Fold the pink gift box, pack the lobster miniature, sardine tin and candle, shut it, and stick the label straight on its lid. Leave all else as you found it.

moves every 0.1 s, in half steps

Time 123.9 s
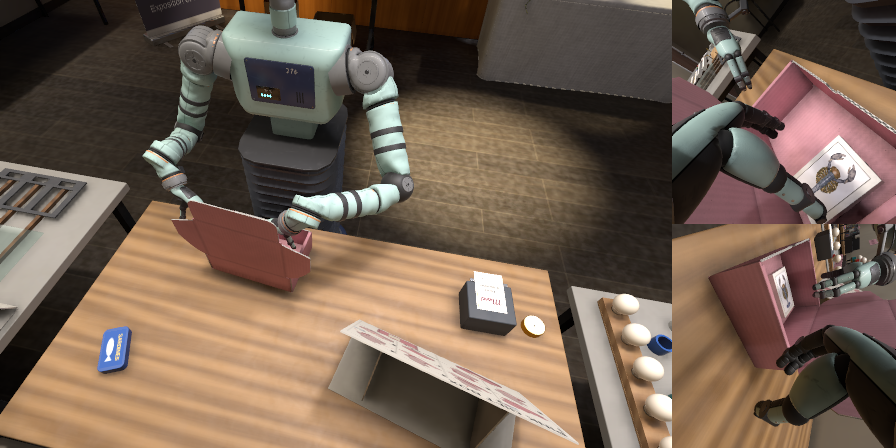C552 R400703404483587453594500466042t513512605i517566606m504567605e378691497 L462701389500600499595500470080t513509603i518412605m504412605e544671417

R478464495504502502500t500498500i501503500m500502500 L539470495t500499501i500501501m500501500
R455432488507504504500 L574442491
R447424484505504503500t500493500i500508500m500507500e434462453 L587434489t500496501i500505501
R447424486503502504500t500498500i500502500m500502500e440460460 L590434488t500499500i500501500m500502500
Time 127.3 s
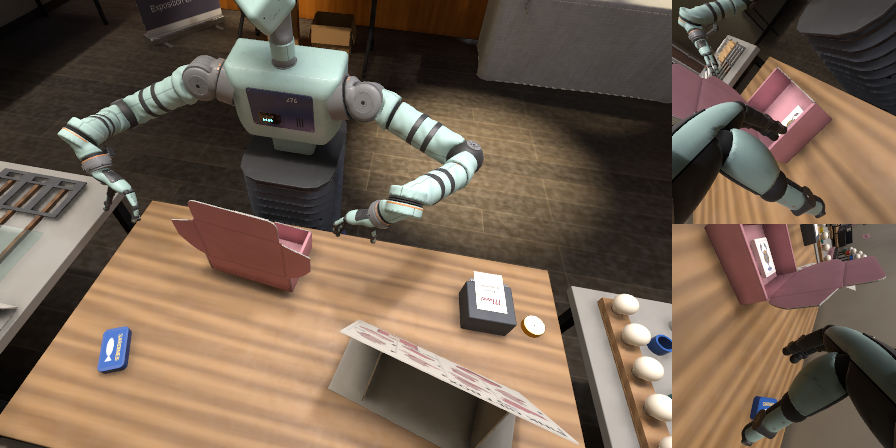C552 R363682395483587454594500465080t513492604i518586605m504586605e337669487 L515681381500600501595500470076t513506604i517418606m504416605e585650422

R499540502e489526503 L502540501e504534493
R499536502e491526500 L502536501e505534494
R501534503e489526499 L499534502e505532494
R501538503e489528499 L499536502e505534494
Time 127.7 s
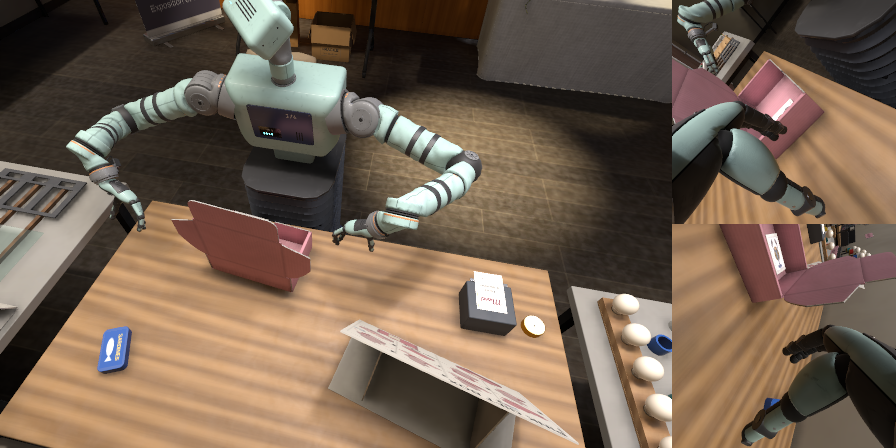C552 R362691395483587454594500465080t513492604i518586605m504586605e335675488 L515690380501600501595500470076t513506604i517418606m504416605e586657421

R500540500e490530497 L501540503e505536494
R500542500e492532498 L501542503e506536496
R501538503e492530498 L501538503e505534496
R501534503e492530498 L502534501e505532494
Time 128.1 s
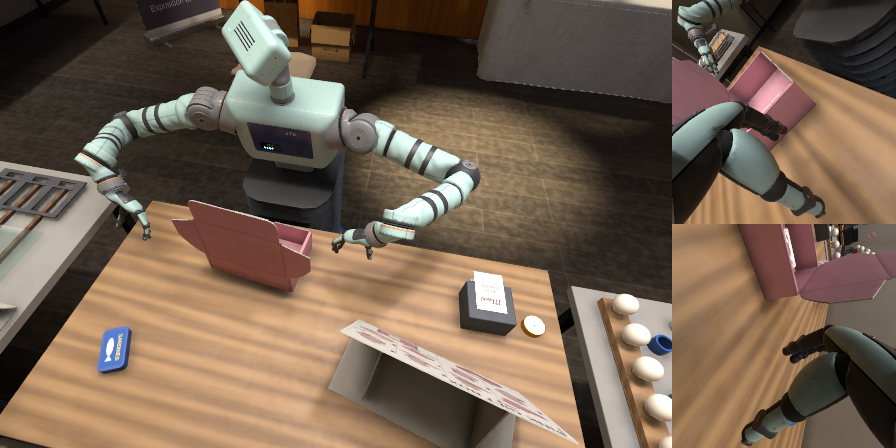C552 R362700395483587454594500465080t513492604i518586605m504586605e333682489 L515700380501600501595500470076t513506604i517418606m504416605e588664420

R501538503e493532496 L501538503e505532494
R501540503e494534499 L501542503e505532496
R501536503e495532497 L501538503e505530496
R501532503e495532497 L501532503e504528497
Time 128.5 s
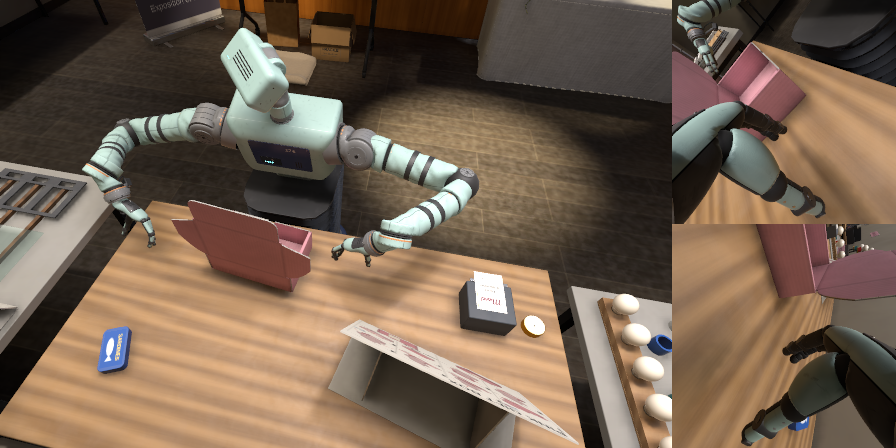C552 R363709395483587454594500465080t513492604i518586605m504586605e332689489 L515709380501600501595500470076t513506604i517418606m504416605e589670419

R501530503e495532497 L501530503e504524497
R500526504e495532497 L501526503499500502500e504524497
R500518504e494530495 L502518505e503524499
R501506503e496516495 L502508505e502516501
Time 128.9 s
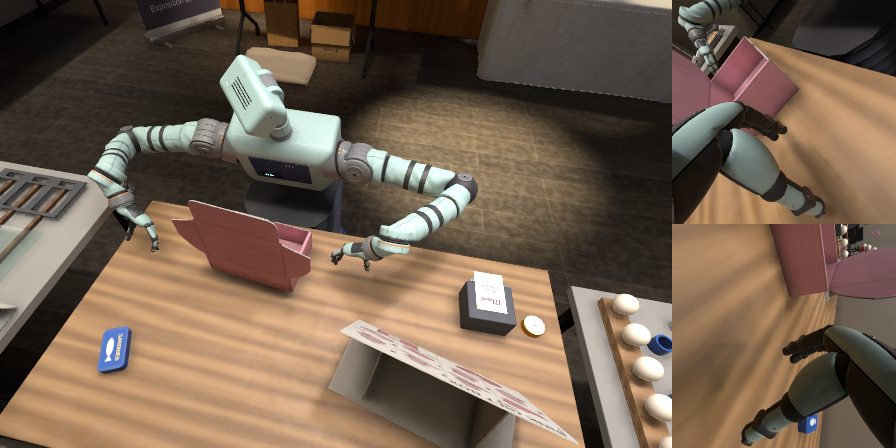C552 R363715396483587454594500465080t513492604i518586605m504586605e331696489 L515714381500600500595500470076t513506604i517418606m504416605e590675419

R501498503497500501500e499500497 L503500504500500500500e500506500
L504496506
hold
hold
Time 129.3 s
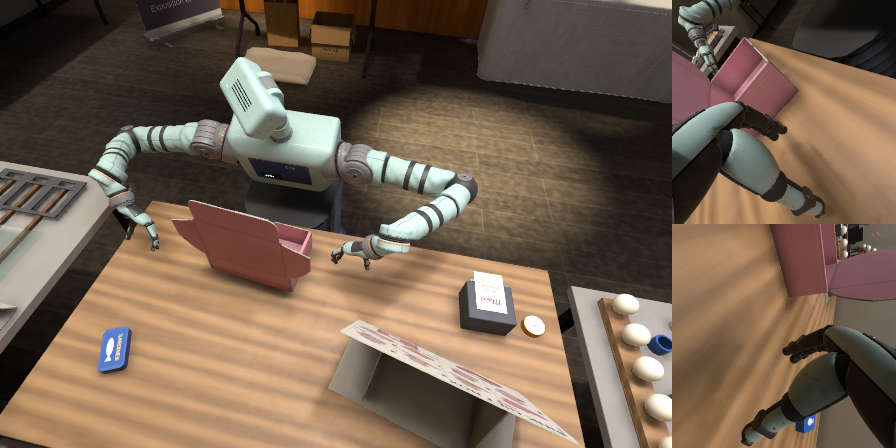C552 R363714396482586452594500465080t513492604i518586605m504586605e331696490 L515714381500600500595500470076t513506604i517418606m504416605e590675420

hold
R505492455498524495500 L540484484503480490500
R508482410496546487500 L576470470507462479500
R508476398492552480500 L591468464507456477500
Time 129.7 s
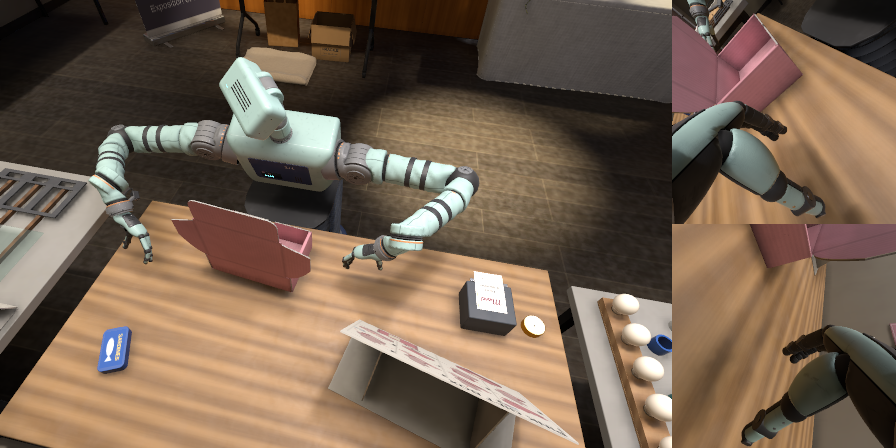C552 R363712383478587456584494446080t513492604i518586605m504586605e328690482 L525710376509599504599491487076t513506604i517418606m504416605e591673423

R501474402490552475500e493448431 L593470463506454480500
R496474408491550469500e497466431 L595472464506454485500e509512518
R492474415495548466500e501492428 L596474466505454487500
R489476420498546465500e505522424 L599480465501452489500
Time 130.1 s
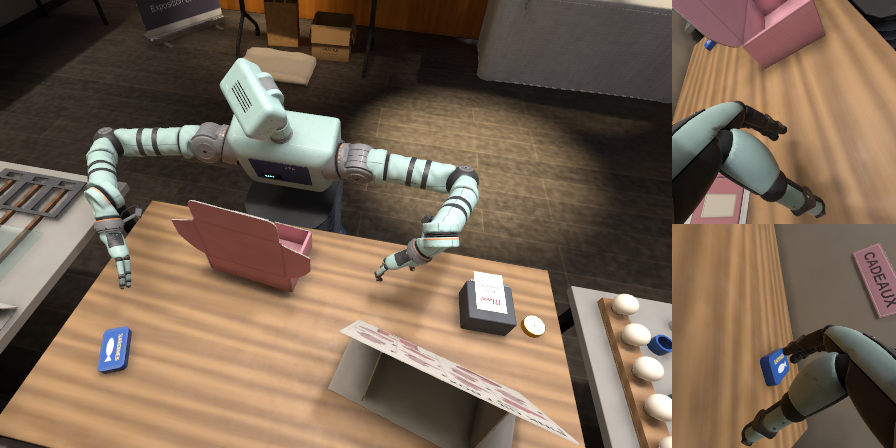C552 R362707364483590460555475420080t513492604i518586605m504586605e327682468 L546704368516598512596481521076t513506604i517418606m504416605e593675427

R490476423502546465500e510534424 L599482465496452494500
R495480432504546466500e515534422 L600484468493456496500
R496482437505548469500e521532421 L602486472492456498500
R500486439508550471500 L602490472490458497500
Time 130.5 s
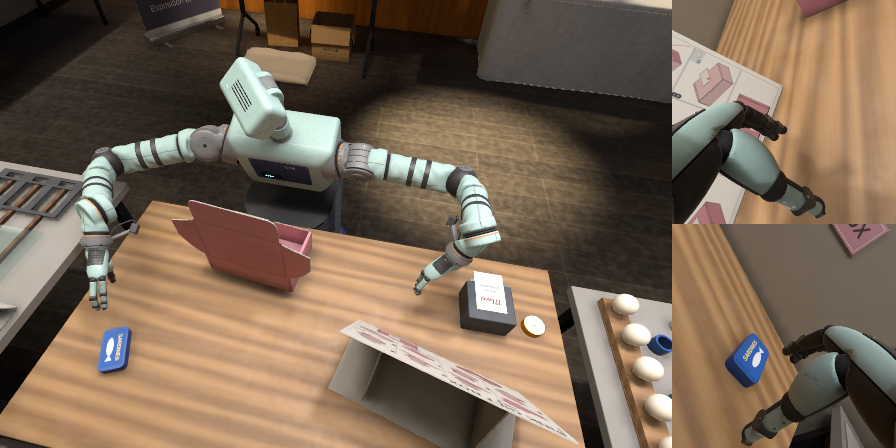C552 R361704349493595468517470406080t513492604i518586605m504586605e330688452 L568701360513598513583482553076t513506604i517418606m504416605e594679431

R502488443509552473500 L601490471488458498500
R504492448508552475500 L601492474488460498500
R505492451507552477500 L600492475488462498500
R508494454507554479500 L600492475488462498500
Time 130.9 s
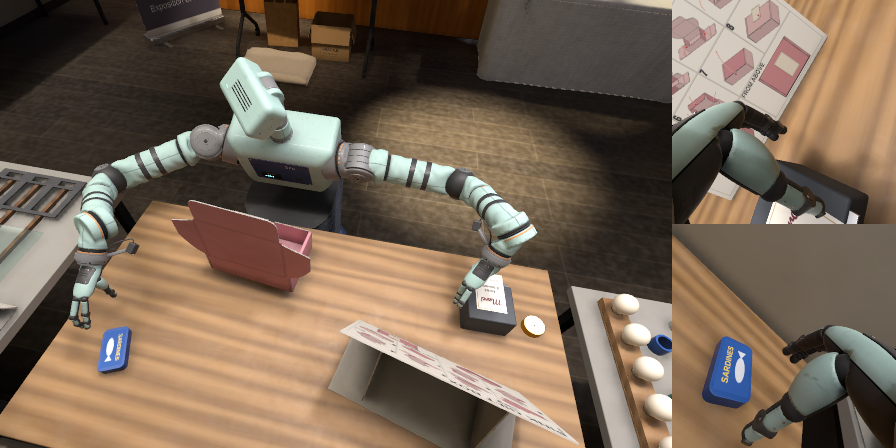C552 R362702337501597476474477406080t513492604i518586605m504586605e336690436 L590700353510599507564488576076t513506604i517418606m504416605e594682433

R510496458506556480500 L602494476488462498500
R512496463505556482500 L602496476488462498500
R513498466505556482500 L602496476488462498500
R512502468502556483500 L602498476489460499500
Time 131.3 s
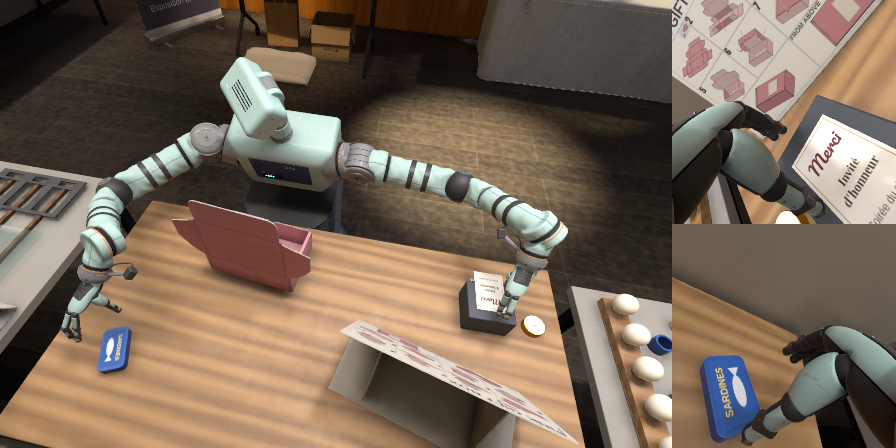C552 R364703329506598479435488425080t513492604i518586605m504586605e345689421 L612700347508600502540495592076t513506604i517418606m504416605e594682430

R512504472501556485500 L600502477490458502500
R512508477503556486500 L597508478492454503500
R510510480502556488500 L591516481494450504500
R507514486501556489500 L571522489497452505500
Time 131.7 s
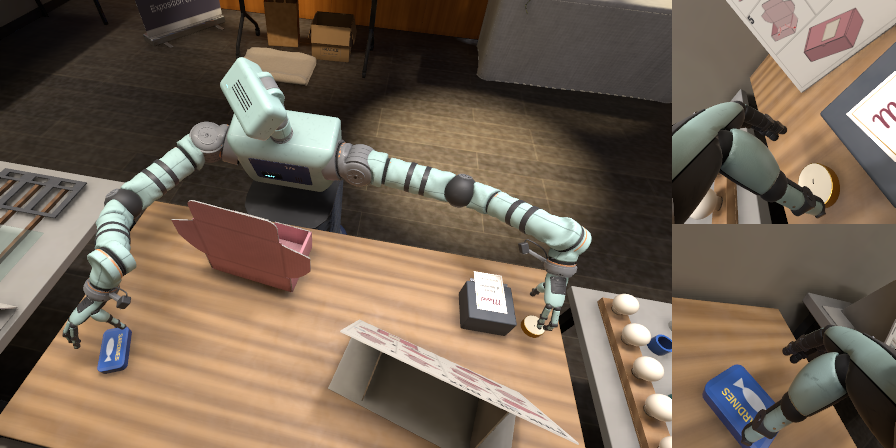C552 R366705323507597478409497458080t513492604i518586605m504586605e356688410 L632704342503600499506500600076t513506604i517418606m504416605e591677421

R505516494502554492500 L550526494499456506500
R503510499500534496500 L525516499500472504500
hold
L498496504
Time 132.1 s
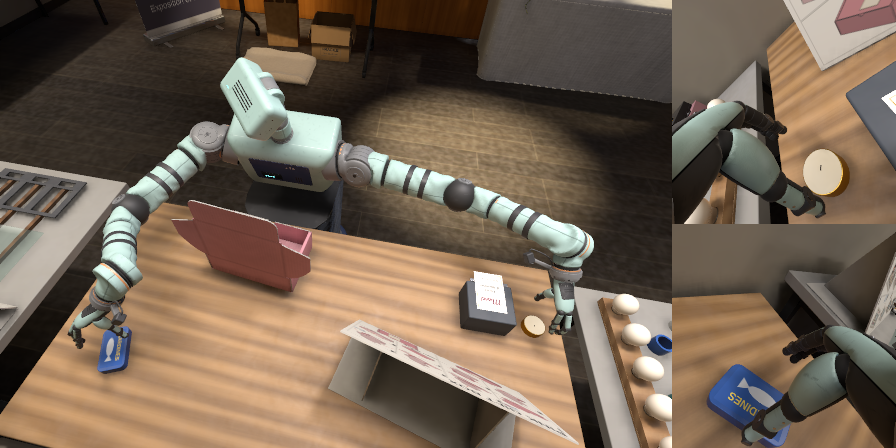C552 R367707322505597477402500478080t513492604i518586605m504586605e362688405 L637707341500600500490500599076t513506604i517418606m504416605e589677417

hold
hold
hold
hold
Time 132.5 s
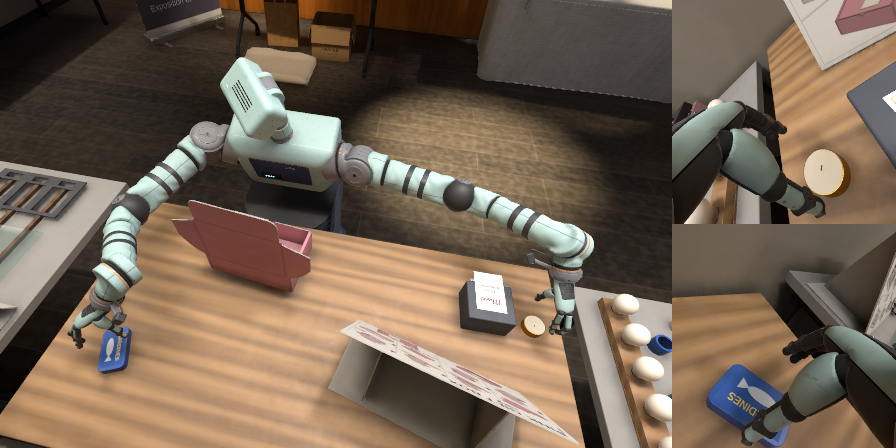C552 R367707322505597477403500478080t513492604i518586605m504586605e362688405 L637707341500600500490500599076t513506604i517418606m504416605e589677417

L495496506
R497498505 L493496505
hold
L495496504
R499496502
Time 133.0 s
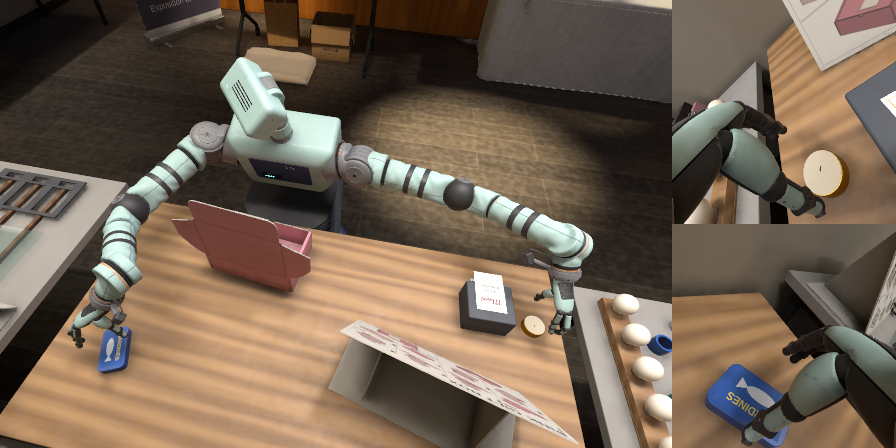C552 R367707323505597477403500478080t513492604i518586605m504586605e362688406 L637707341500600500490500599076t513506604i517418606m504416605e589678418

hold
R498512504 L498512504
R495542502 L499540502
R496558500 L499556502
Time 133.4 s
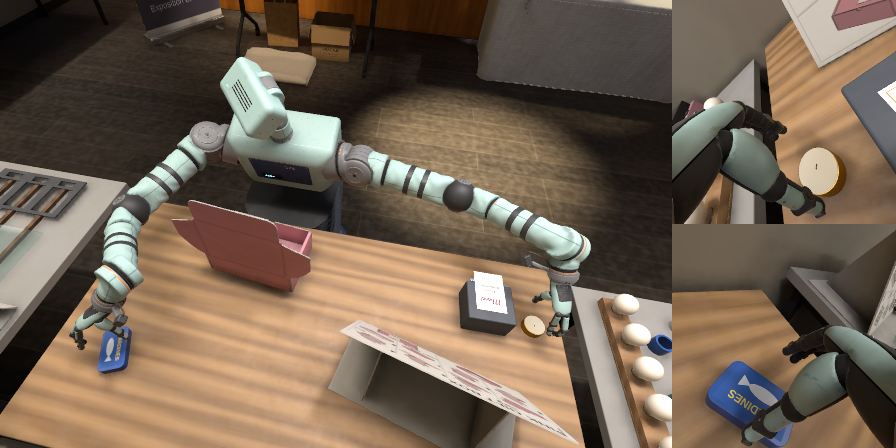C552 R366712322505597477403500478080t513492604i518586605m504586605e362690406 L637711341500600500490500599076t513506604i517418606m504416605e589680418

R497558501 L499556502
R498550504 L498548504
R498540504501500498500 L496538503
R498524504 L495522504
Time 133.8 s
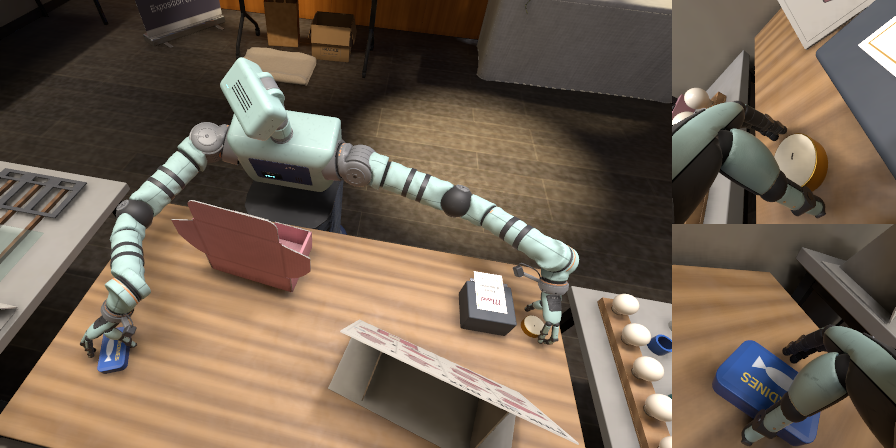C552 R366723322506597477403500478080t513492604i518586605m504586605e362696407 L637723340500600500490500599076t513506604i517418606m504416605e590686419

L497508505
hold
R499500502
Rt500507500i500494500m499494500 Lt500494500i500500499m500505500
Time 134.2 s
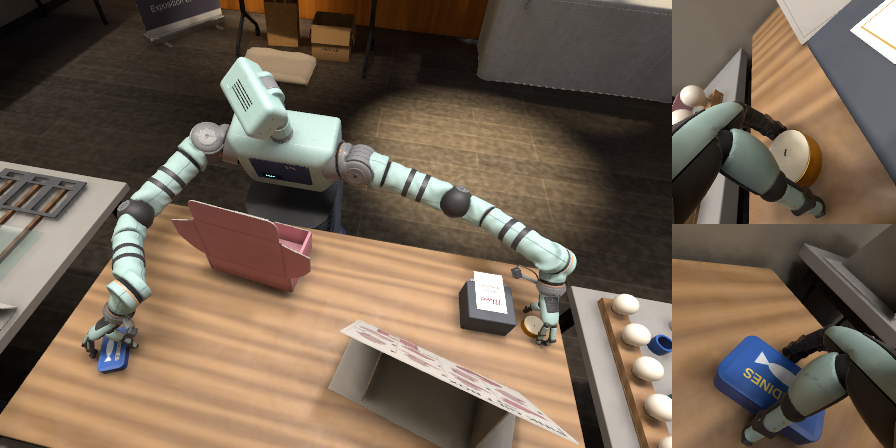C552 R366724322505597477403500478080t513492604i518586605m504586605e362696407 L637725340500600500490500599076t513506604i517418606m504416605e590687419

Rt500512500i500488500m499488500 Lt500488500i500506499m500511500
Rt500512500i500488500m499487500 Lt500488500i500506499m500512500
Rt500510500i500490500m500487501 Lt500489500m500512500
Rt500499500i500495500m500494501 Lt500495500i500507499m500505500
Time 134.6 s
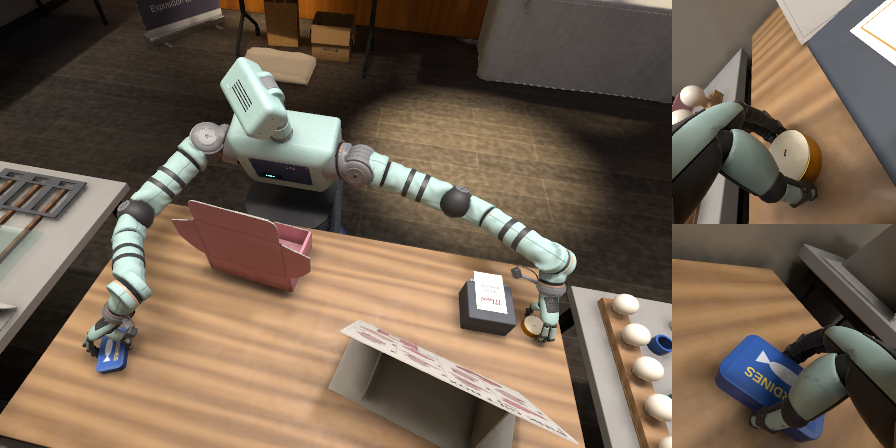C552 R366724322505597477403500478058t513504604i518574605m504577605e362696407 L637725340500600500490500599053t513493605i517425606m504429605e590687419

R501500503i500501500m500495501 Lt500499500i500498500m500500499
Ri500501500m500495500 Lt500493499i500501500m500501499
Lt500486499i500504500m500504499
Lt500484498i500509500m500506499
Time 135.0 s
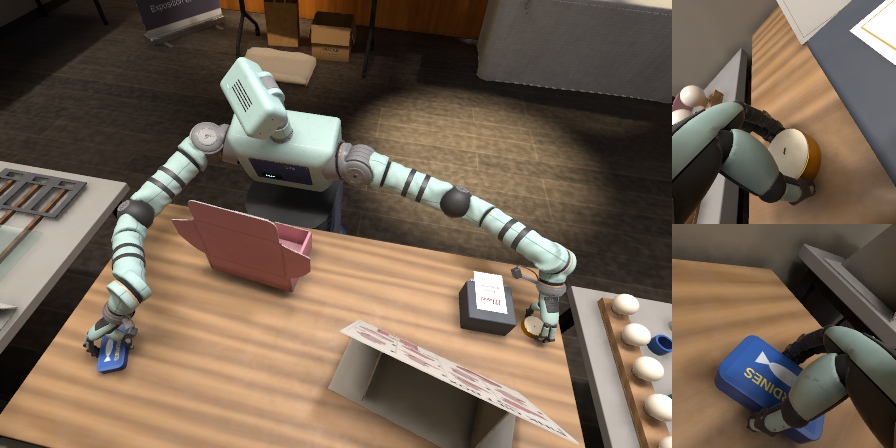C552 R366724322505597477403500478061t513501604i518574605m504575605e362696407 L637725340500600500490500599050t513490604i517426606m503428605e590687419

Rt500501500m499498500 Lm500507499
Rt500507500i500496500 Lt501484498i500510500m500510499
Rt500514500i500492500m499496500
Rt501518500i500489500m500494500
Ri499489500m500493500
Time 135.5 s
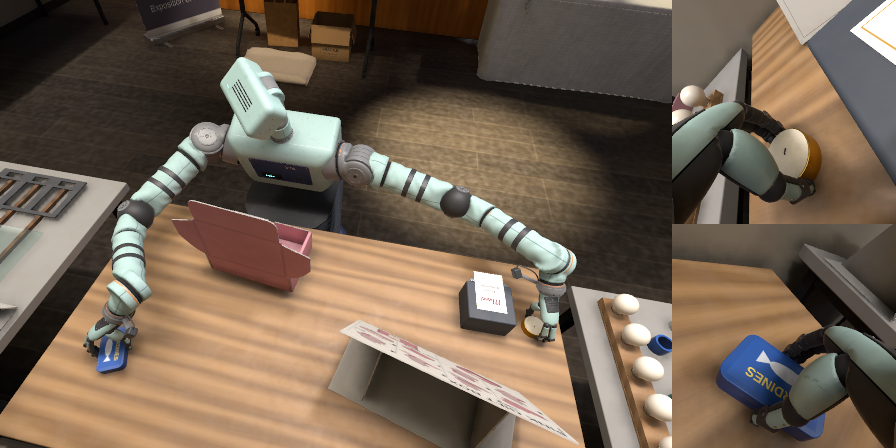C552 R366724322505597477403500478055t513506605i518573605m504575605e362696407 L637725340500600500490500599049t513490604i517427606m503429605e590687419

R501494503t501515499i499487499m500492500 L496490503
R501484503m500492500 L496480503
R499468502t501515499 L496466503
R498452504t501517499 L497452505
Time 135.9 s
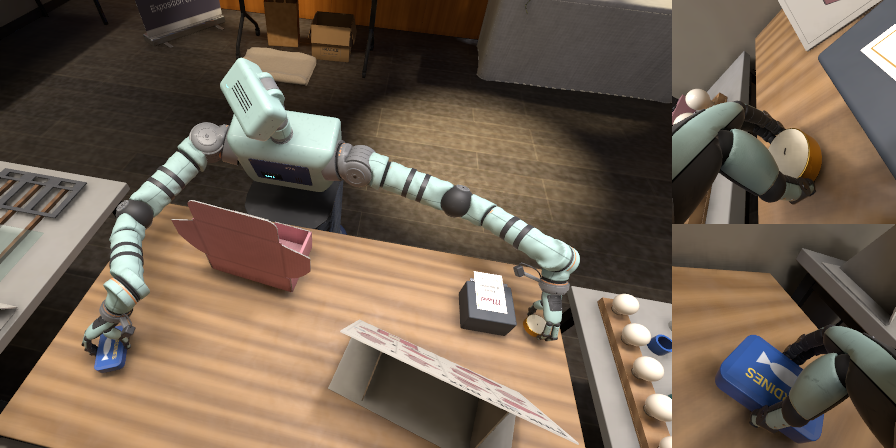C552 R366720322506597477403501478055t513505605i518572605m504573605e362695407 L637720340500600500490500599049t513490604i517427606m503429605e590685419

R499442506 L497442505
R498436504e505468489 L497438505
R499450502e505472491 L497452505
L497476505
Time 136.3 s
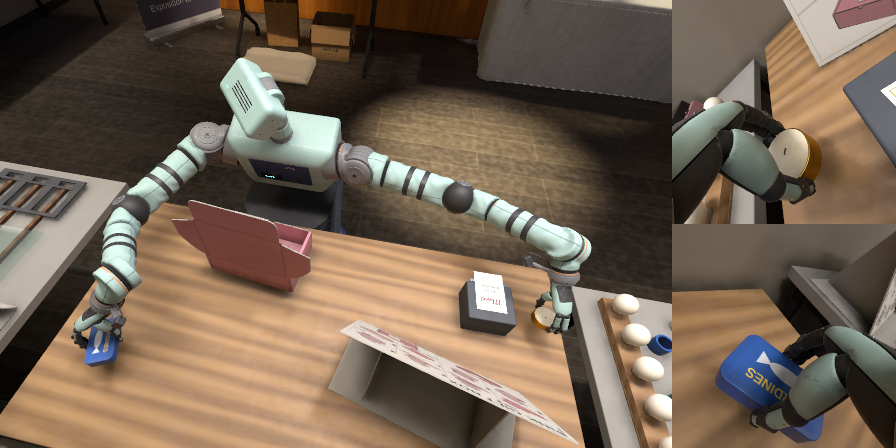C552 R366710322506597477403501478055t513505605i518572605m504573605e362689406 L637710340500600500490500599049t513490604i517427606m503429605e589679417

R498492504
hold
L495494504t499483498m501508499
R502488517499500502500 L485472499505498498500
R509474539499498502500 L466432492515496497500
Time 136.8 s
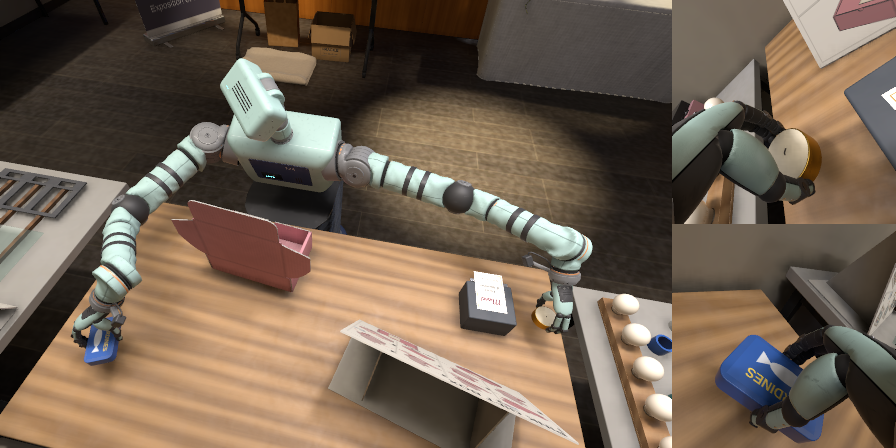C552 R366710322506597477403500478055t513505605i518572605m504573605e361689406 L637709340500600501490499599049t513490604i518428606m504429605e588678416

R513464554501496503500 L444406491518496496500
R513462558501494503500 L420406497516496499500
R516464560502490501500e465466525 L404424502514498503500
R518466561504486500500e457446532 L391440507513500505500
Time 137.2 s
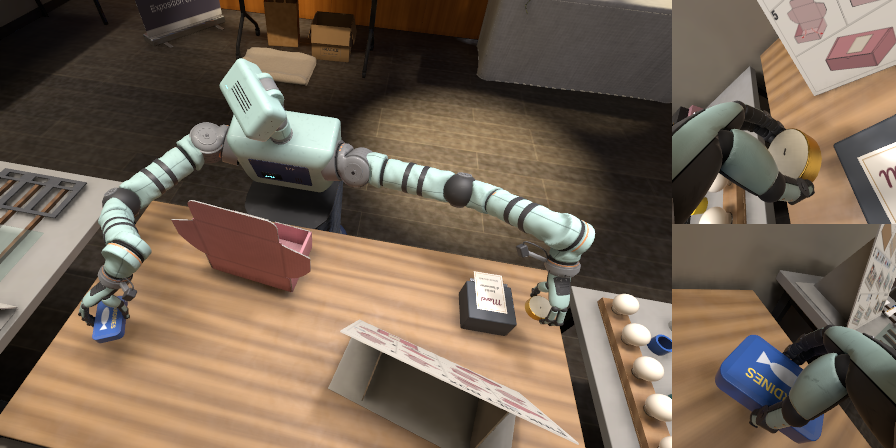C552 R370702334504597477404498473055t513505605i518572605m504573605e354685411 L621689338502599514487486598049t512490604i518428606m504429605e587669415

R513466563504484500500e458442537 L384450515512502502500
R508468563506482496500e461448541 L379458521512502499500t502483498
R503466564507478495500 L374464530508504497500
R501470564506476496500 L378470541503504495500
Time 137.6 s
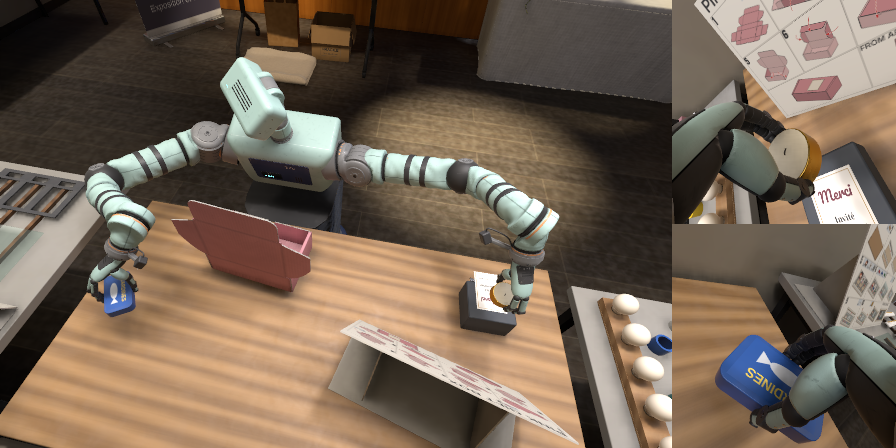C552 R372696348508598481409500459055t513505605i518572605m504573605e344674421 L595680342504597523487478597049t513490605i518428606m504429605e588663421

R503470560502474496500 L383472548492504498500
R502472557500470496500 L385476553480502503500
R501478550497468496500 L396482554473502509500
R501484541495468497500 L412490549471502512500
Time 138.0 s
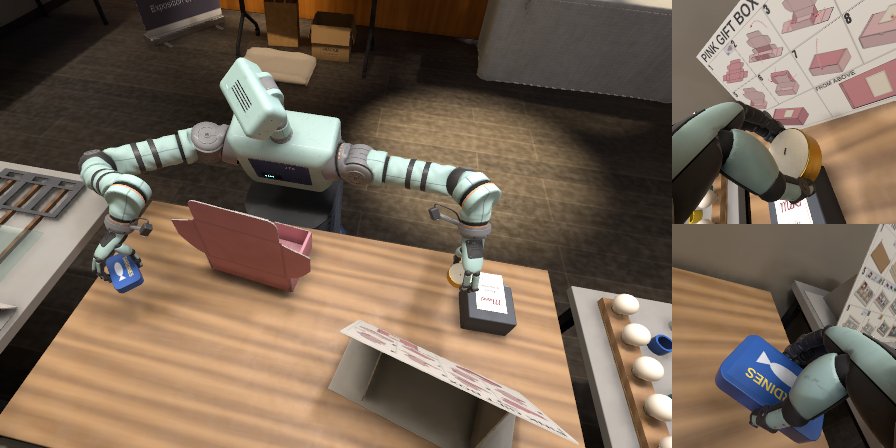C552 R373691359514598483419501441055t513505605i518572605m504573605e337673432 L571675352505599509489491599049t513490605i518428606m504429605e592674424

R501488528496476498500 L440498534478502511500
R501494512498488499500 L473498518
hold
hold
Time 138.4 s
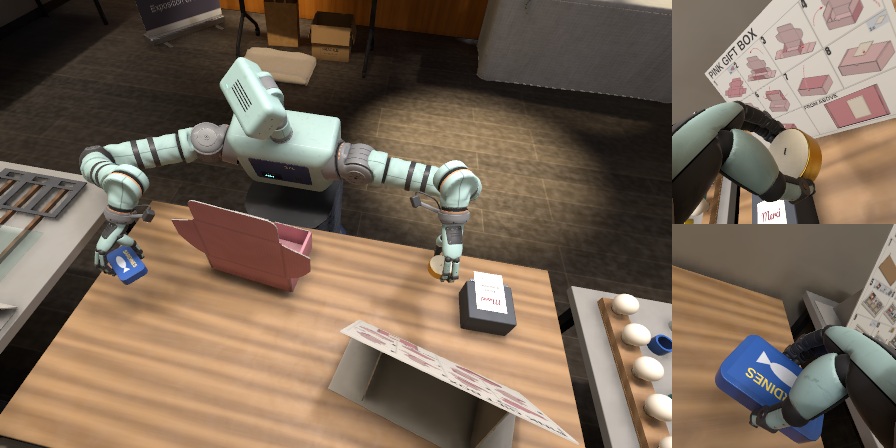C552 R374690363517597482427500432055t513505605i518572605m504573605e335674437 L564675356500600500490500599049t513490605i518428606m504429605e593679426

hold
hold
hold
L501496503
hold
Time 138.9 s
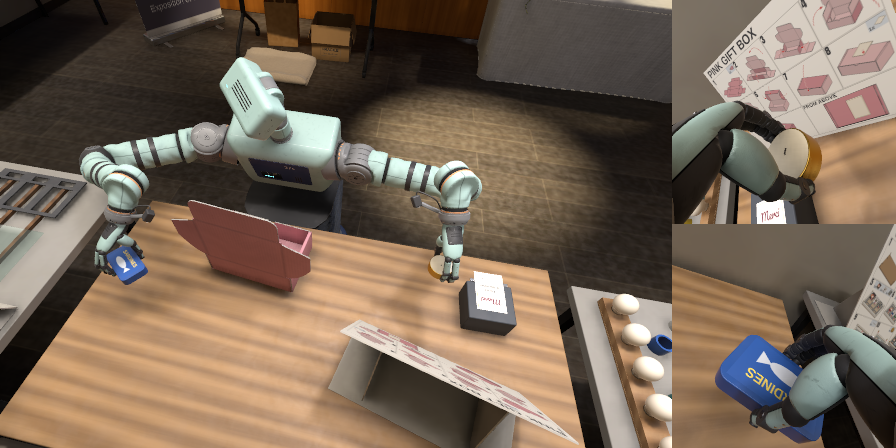C552 R374690363517597483427500432055t513505605i518572605m504573605e335674437 L564675356500600500490500599049t513490605i518428606m504429605e593679426

hold
hold
R500492504 L500492504
R500482504e504482502 L500484504e502480505
R500470504e504460509 L499472506e503460515
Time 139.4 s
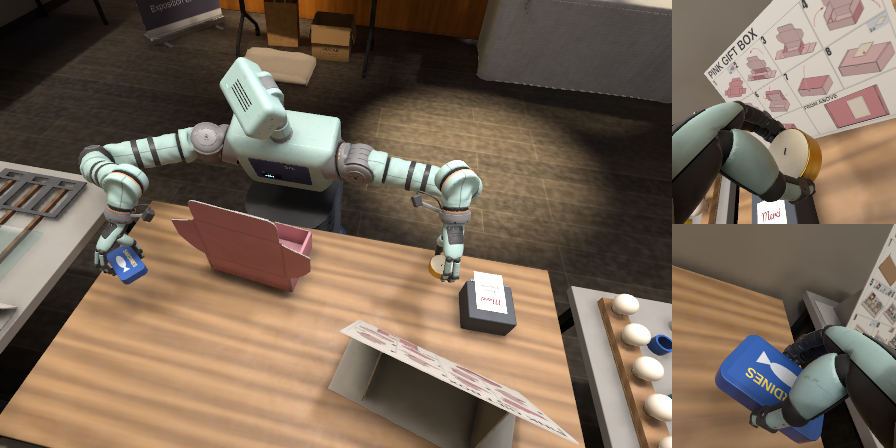C552 R374689362517597483427500432055t513505605i518572605m504573605e335672437 L564674356500600500490500599049t513490605i518428606m504429605e593678427

R499458506e504446513 L500460509497500501500e504442522
R499452506e507446513 L500454509e504436522
R500446504498500499500e510442512 L500448504498500499500e502426521
R499444502e510438512 L499444502e502418521
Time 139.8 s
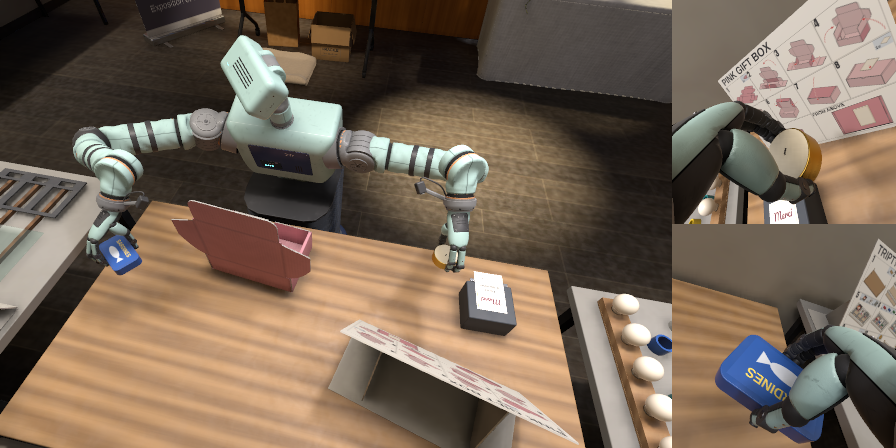C552 R374678363517597482427500432055t513505605i518572605m504573605e336659441 L564664356500600499490501599049t513490605i518428606m504429605e594664432

R498450504e511444510 L500448504e501422521
R501450503e510448507 L500450504e500426518
R501458503e511454505 L499458502e501434516
R499460502e510456507 L499458502e501432516
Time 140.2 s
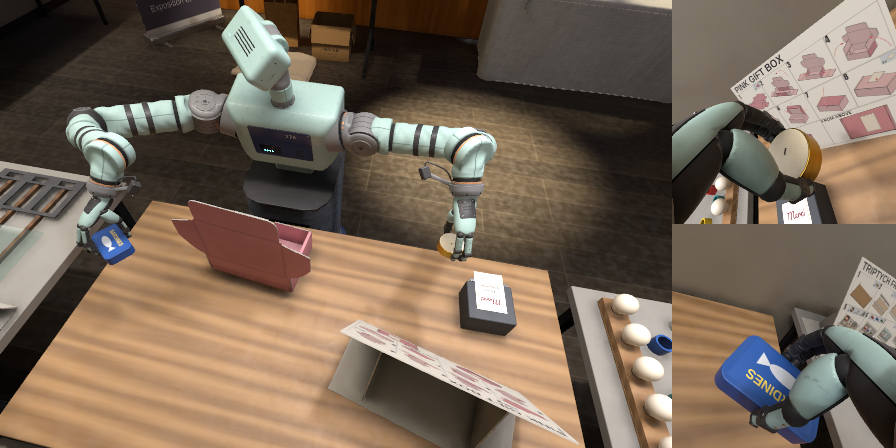C552 R374668363517597482427500432055t513505605i517572605m504573605e338647444 L564654357500600499490501599049t513490605i518428606m504429605e594648436

R499454502e510452507 L499452502e498424517
R498454504e511454505 L498454504e498428517
R498456504e509456505 L498456504e497430514
R499458502e510458503 L499458502e497432514
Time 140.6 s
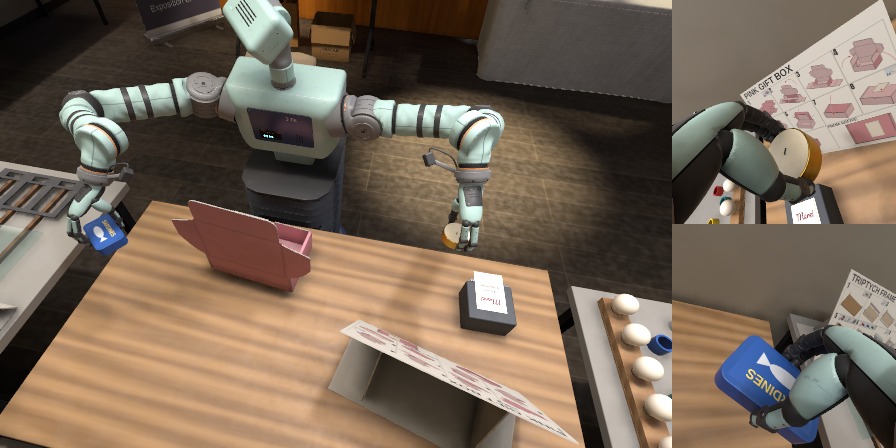C552 R374658363517597482427500432055t513505605i517572605m504573605e340636446 L564645357500600499490501599049t513490605i518428606m504429605e594632440

R500462500e510460503 L499462502e497432514
R500456500e510456503 L499456502e496424516
R499454502e509454505 L500454504e493416519
R498458504e509458505 L500458504e491416518
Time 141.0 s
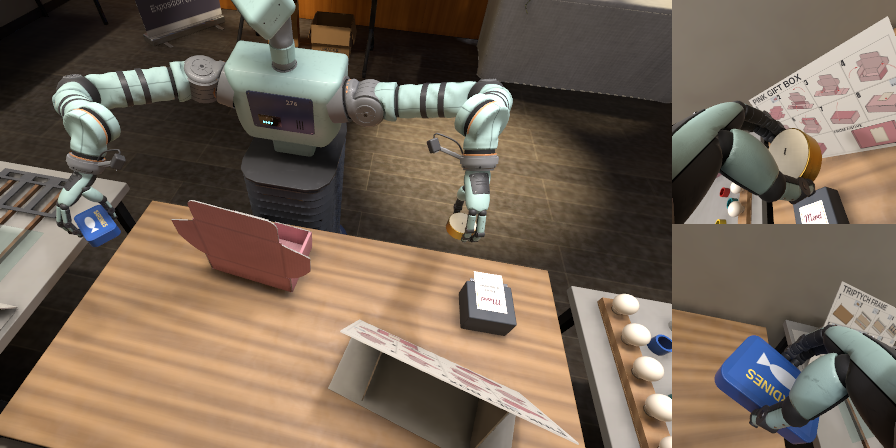C552 R374650363517597482427500432055t513505605i517572605m504573605e342626447 L564636356500600499490501599049t513490605i518428606m504429605e593616443

R500462504e510462503 L498462504e489416517
R499458502e510458503 L499456502500500500500e485406517
R497456501e510456503 L499456502e479398519
R499458502500500500500e511456501 L501454503e475394518
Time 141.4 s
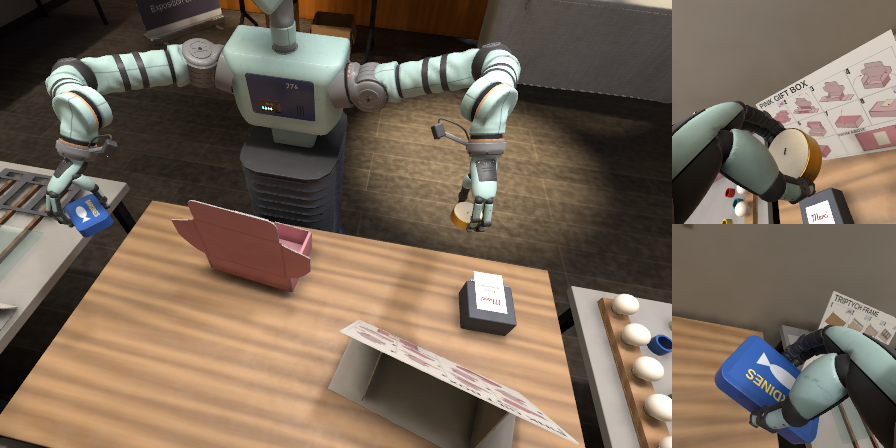C552 R374641363517597482427500432055t513505605i517572605m504573605e343617448 L564627356500600500490500599049t513490605i518428606m504429605e590597447

R499460502e509458500 L501456503e472400515
R499466502e508462502 L499466502500500500500e476416508
R499476502500500500500e506470501 L499476502e480434503
R500486500e505482498 L499484502e486458502
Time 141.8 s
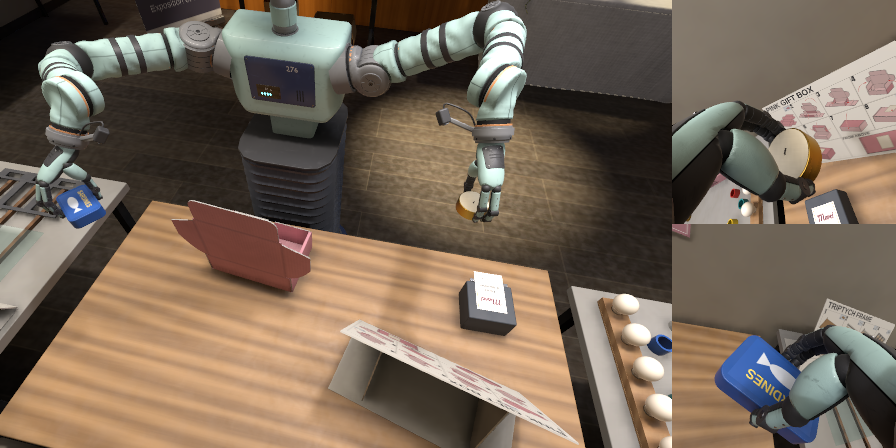C552 R374634363517597482427500432055t513505605i517572605m504573605e345608449 L564620356500600500490500599049t513490605i518428606m504429605e585578450

L499494502e492484498
R499496502500500500500
hold
hold
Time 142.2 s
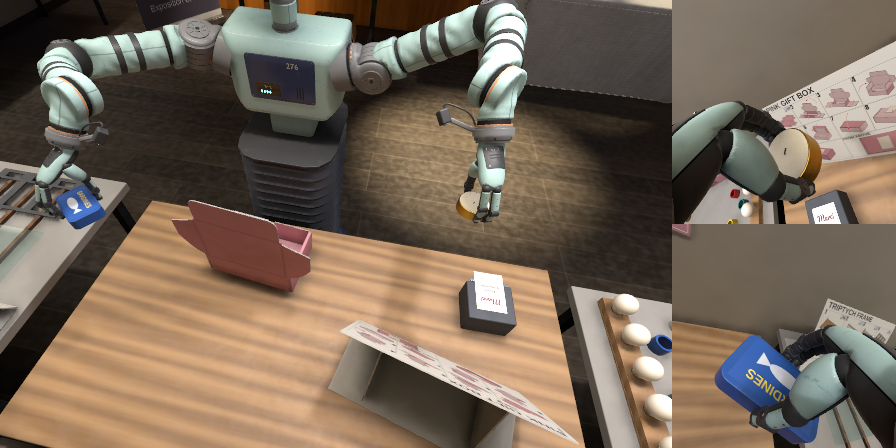C552 R374635362517597483427501432055t513505605i517572605m504573605e345608449 L564621355500600500490500599049t513490605i518428606m504429605e584577450

Lt502483497i499509499
R511500519503498499500
R535522554505494498500
R557542581510486498500
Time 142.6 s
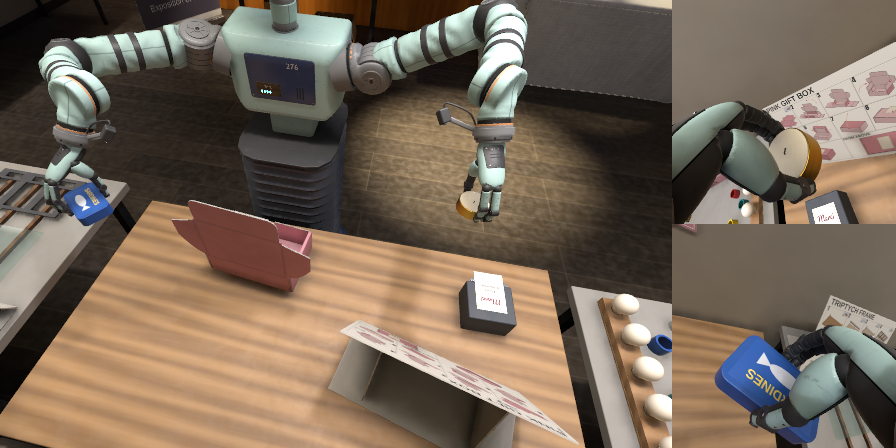C552 R377637367518597485428502430055t513505605i517572605m504573605e344608451 L564620355500600500490500599049t514490604i517427605m504429605e584577450

R569548589512474502500
R573548589513464505500
R572550587512454502500
R572556582510448498500
